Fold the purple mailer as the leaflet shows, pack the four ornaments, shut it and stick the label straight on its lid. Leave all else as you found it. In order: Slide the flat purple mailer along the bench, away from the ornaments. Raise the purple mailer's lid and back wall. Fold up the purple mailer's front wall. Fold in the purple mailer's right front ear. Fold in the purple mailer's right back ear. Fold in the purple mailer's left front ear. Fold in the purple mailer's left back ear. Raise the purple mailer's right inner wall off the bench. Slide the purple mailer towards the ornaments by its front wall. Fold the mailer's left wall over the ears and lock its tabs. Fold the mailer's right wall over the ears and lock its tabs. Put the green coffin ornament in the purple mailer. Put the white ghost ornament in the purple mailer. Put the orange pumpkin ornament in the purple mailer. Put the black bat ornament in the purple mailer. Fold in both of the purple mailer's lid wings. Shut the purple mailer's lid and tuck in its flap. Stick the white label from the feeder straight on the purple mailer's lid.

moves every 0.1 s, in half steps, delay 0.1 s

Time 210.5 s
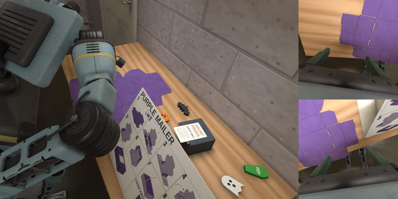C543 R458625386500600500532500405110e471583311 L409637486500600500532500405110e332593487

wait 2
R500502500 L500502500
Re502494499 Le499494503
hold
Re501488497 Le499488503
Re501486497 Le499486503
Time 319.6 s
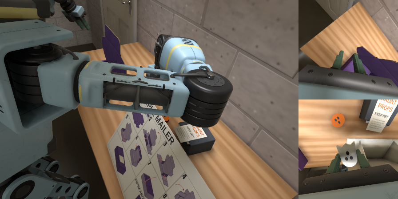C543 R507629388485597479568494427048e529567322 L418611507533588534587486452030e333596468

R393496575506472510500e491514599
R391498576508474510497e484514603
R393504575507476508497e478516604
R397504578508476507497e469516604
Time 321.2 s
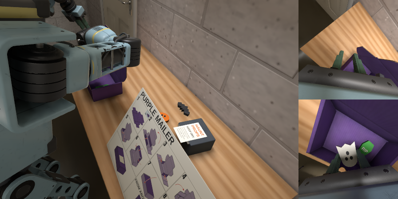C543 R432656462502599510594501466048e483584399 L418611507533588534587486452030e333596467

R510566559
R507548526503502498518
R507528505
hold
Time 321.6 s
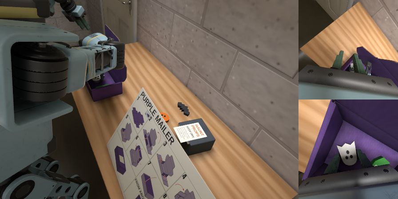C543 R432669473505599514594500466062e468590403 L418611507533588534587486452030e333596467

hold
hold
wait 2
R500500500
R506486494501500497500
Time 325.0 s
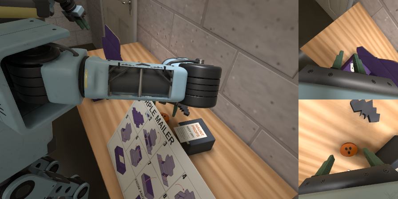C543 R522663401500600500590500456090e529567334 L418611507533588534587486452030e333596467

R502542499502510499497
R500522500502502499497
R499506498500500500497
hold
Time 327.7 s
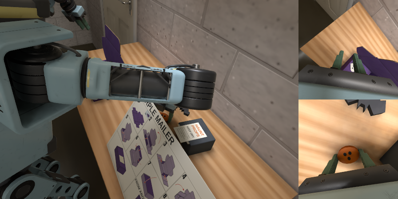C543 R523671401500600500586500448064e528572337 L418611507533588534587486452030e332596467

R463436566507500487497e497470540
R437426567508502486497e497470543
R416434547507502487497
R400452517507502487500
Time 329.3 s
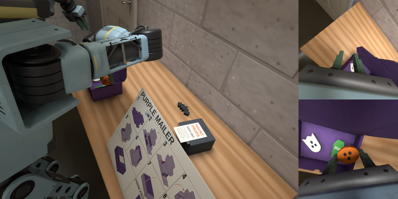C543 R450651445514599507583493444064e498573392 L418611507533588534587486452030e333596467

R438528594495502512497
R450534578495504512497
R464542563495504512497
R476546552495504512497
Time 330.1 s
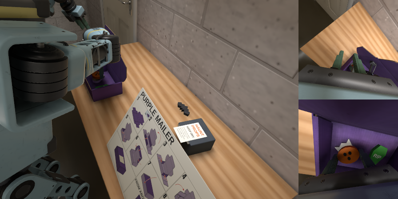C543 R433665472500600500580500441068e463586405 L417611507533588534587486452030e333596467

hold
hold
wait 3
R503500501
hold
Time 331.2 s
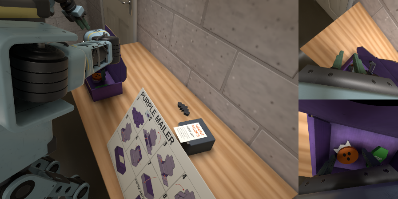C543 R433666471501600500580500440082e463586405 L417611507533588534587486452030e332596467

R521448436499518489500
R530448422499522487500
R543448408499526487500
R556454400499528487500
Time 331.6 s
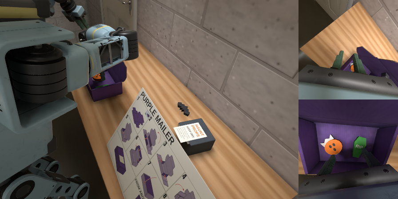C543 R439655456509600500570494429082e480579402 L418611507533588534587485452030e332596467

R565460400498528485497
R572464398500528484500
R574468399502530483497
R581474402503532485497
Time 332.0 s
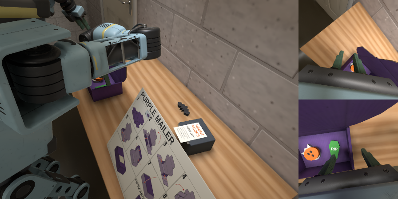C543 R453646434519598498552488416077e499571392 L418611507533588534587485452030e332596467

R588480408504534486497
R596484417506538490497
R603490427510544492497
R609496441513550495500e561486395
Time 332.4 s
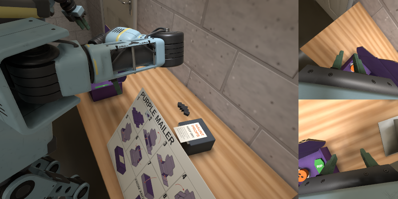C543 R472642415527596496527489404071e514567375 L418611507533588534587485452030e332596467

R613502456513554499500e551488394
R614510471516558505500
R617518483518562508500
R615520498516562512500
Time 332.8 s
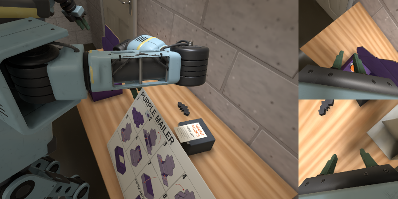C543 R497643407524597496485500401071e526565352 L418611507533588534587486452030e332596467

R612522509514562513500
R609526515514564513500
R609528519512564514500
R611530523510562515500
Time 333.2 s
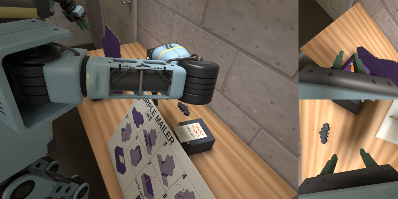C543 R522649408513599498440506420071e528568339 L418611507533588534587486452030e332596467

R610532528509558516500e496514525
R597532535505546513500
R584532540503534510500
R560524533503524505500
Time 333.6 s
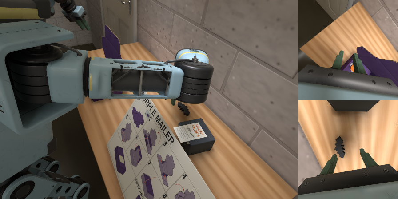C543 R545656415501600500413501451071e527572344 L418611507533588534587486452030e333596468

R526512518
R503502505
hold
hold
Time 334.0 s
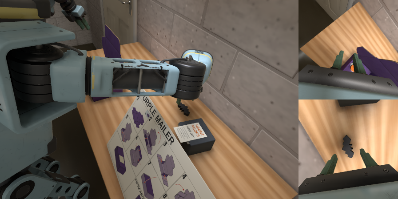C543 R550658418499600501409500457071e525575351 L418611507533588534587486452030e333596468

hold
hold
R499500503
hold
hold
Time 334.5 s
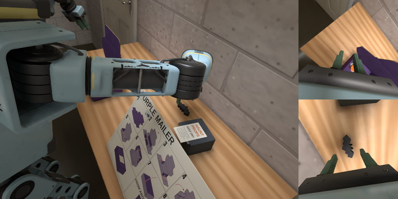C543 R550658418500600501410500457071e525575351 L418611507533588534587486452030e333596468

hold
R502534499
R503566498500502500500
R503566496
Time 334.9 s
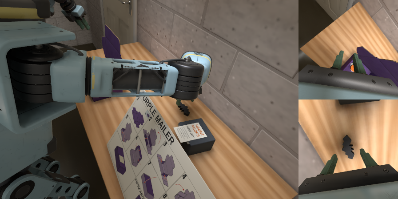C543 R550663418500600500410500457071e525576351 L417611507533588534587486452030e333596468

R502542499
R500520500
hold
hold
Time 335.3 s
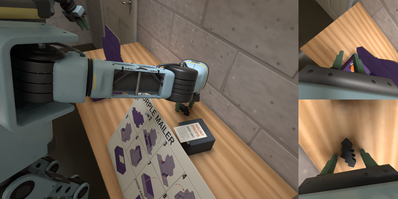C543 R551671418500600501409500458071e522582354 L418611507533588534587486452030e333596468

R500500500500500500497
R500500500500500500497
R500500500500500500497
hold
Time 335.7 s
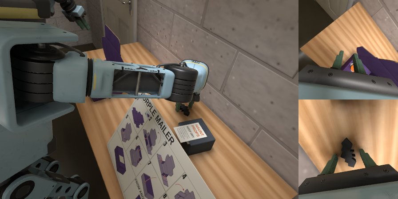C543 R551671418500600501409500458065e522582354 L418611507533588534587486452030e333596468

R500500500500500500497
hold
R500500500500500500497
hold
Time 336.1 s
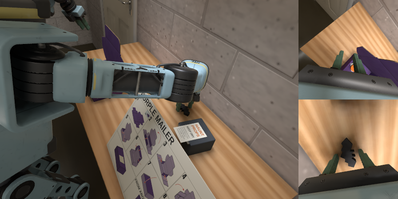C543 R551671418500600501409500458059e522582354 L418611507533588534587486452030e333596468

R500500500500500500497
hold
R500500500500500500497
hold
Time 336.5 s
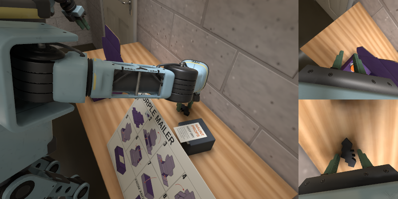C543 R551671418500600501409500458053e522582354 L418611507533588534587486452030e333596468

R500500500500500500497
hold
R500500500500500500497
hold
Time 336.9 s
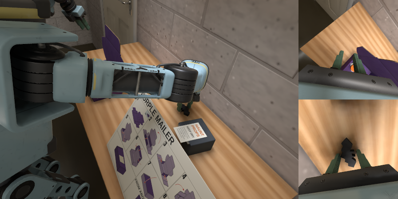C543 R551671418500600501409500458047e522582354 L418611507533588534587486452030e333596468

R500500500500500500497
hold
R500500500500500500497
hold
R500500500500500500497
hold
R500500500500500500497
R500500500500500500497
R500500500500500500497
R500500500500500500497
R500500500500500500497
R497496502500500500497
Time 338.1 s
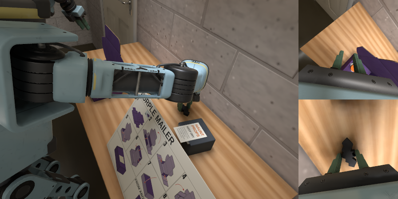C543 R551671418500600501409500458042e522582354 L418611507533588534587486452030e333596468

R479476503504496495497
R460452502509490488497
R448438501513488486497
R427440500512490489500
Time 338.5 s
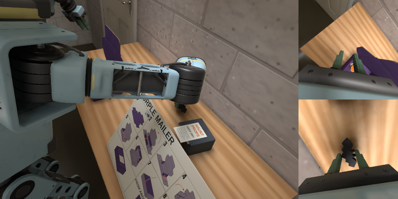C543 R545664418506600505412507454042e525578349 L418611507533588534587486452030e333596468

R403444499510490490500
R385452495509490488497
R377458493508490489497e504480486
R372466491507492492500e500486504
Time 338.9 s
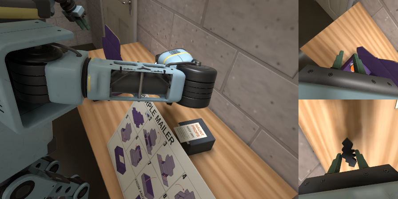C543 R523652418514598514416519449042e528571339 L418611507533588534587486452030e333596468

R371470490505494493497
R368476489505494493497
R368478493504494495497
R368482500504494495500
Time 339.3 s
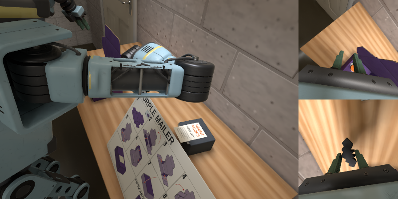C543 R495646415519596520421527445042e527570343 L418611507533588534587486452030e332596467

R368484509502494495497e468512598
R371488524501494497500e452512616
R376490541501494497497e439516621
R389500564497494499497e427520616
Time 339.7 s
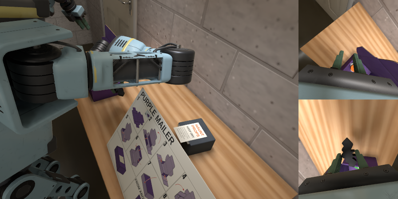C543 R466642419521595522424531442042e520573363 L418611507533588534587486452030e333596467

R407506588495494503500e421514601
R427524600489492509497
R444544605484488513497
R466568587477482520497
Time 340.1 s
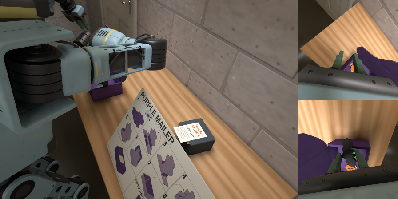C543 R447646438517597517427524437042e504577386 L417611507533588534587486452030e333596467

R488590561472476527497
R502590536475480525500
R504566516489490513500
R505536504499496503518
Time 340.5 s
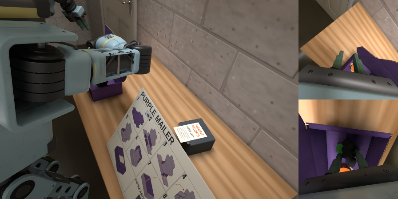C543 R444663450500600500434500425042e492586392 L418611507533588534587486452030e333596467

R503516501
R502504499500500500500
hold
hold
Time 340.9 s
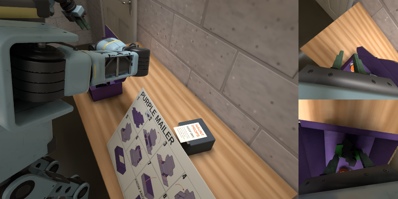C543 R444666450499600500435500424060e491589392 L418611507533588534587486452030e333596467

hold
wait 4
R503452494508498477500 L506500503500528509500
R509404491515496457497 L510500506501558518510
R529392507514496463500 L510498506502572520500
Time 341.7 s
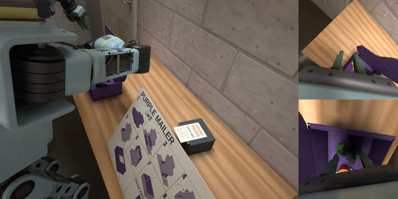C543 R445659449510599505436510424058e491586393 L419611507534590529579490440030e333595468

R547412519505496476497 L506504503501574518500
R537446518503498489500 L508502507502574515500
R513482507501500497497 L509502509503568514500
L506500506503542510500
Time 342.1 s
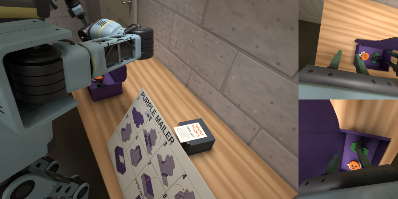C543 R452644452525596510440523423051e493574395 L420612509533594512537499407040e336589471

R500498500500500500497 L501498502502516503500
hold
R500500500500500500497
hold
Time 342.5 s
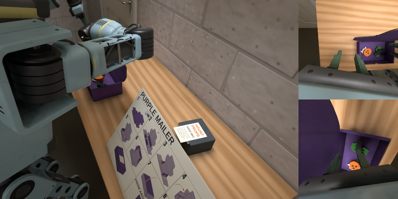C543 R452644452525596510440523423045e493573395 L421612509531595509525501403040e339587471

R500502500500500500497
hold
R500502500 L498502501
hold
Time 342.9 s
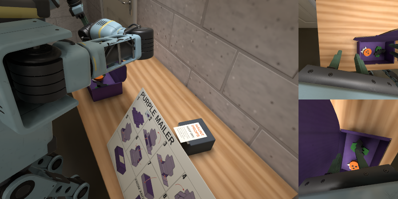C543 R452644452525596510440523423042e493574395 L421612509531595509525501403040e339587471

hold
hold
R500500500500500500497 B499501498
R500500500500500500497 B498505494
B495511487
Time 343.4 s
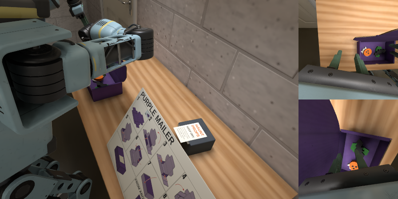C543 R452644452525596510440523423039e493574395 L421612509531595509525501403040e339587471

B493518479
B491523473
B489527468
B487530463
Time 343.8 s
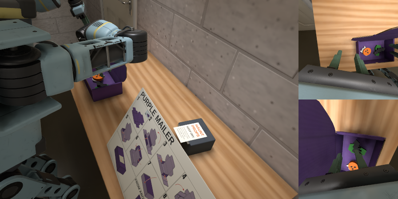C543 R450644449525596508435523428039e488574390 L422612508532595506518501402040e338587475

B486533460
B486535458
B486536457
B486536457
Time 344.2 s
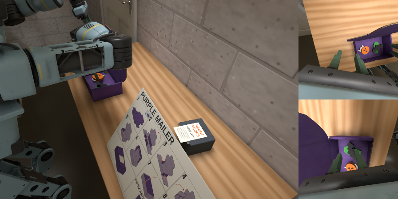C543 R445644443526596505427523436039e477574380 L425612505532595502506501400040e338587483

L501500502 B486535458
R500500500 B487533461
B488529465
B490525470
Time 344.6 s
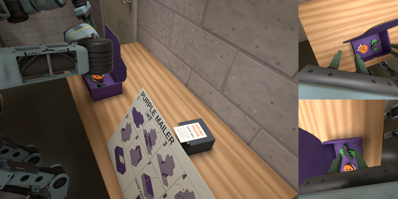C543 R440644438527596502419523446039e463574372 L428612502533595498493501400040e339587491

B492520475
B494515481
B496509489
B498504496
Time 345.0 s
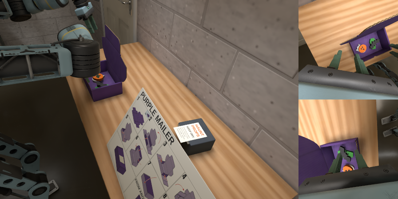C543 R437644436527596500416523452039e454574368 L430612501532595496486501401040e340587496

hold
hold
hold
hold
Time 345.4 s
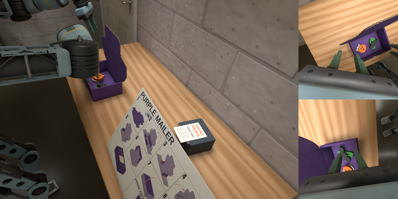C543 R437644435527596500415523452039e453574367 L430612500532595496486501401040e340587497

hold
R531460496500498510500 L508500503503526505500
R563422491502498520500 L516502505508552512500
R578406488503498525500 L523500506510562513500
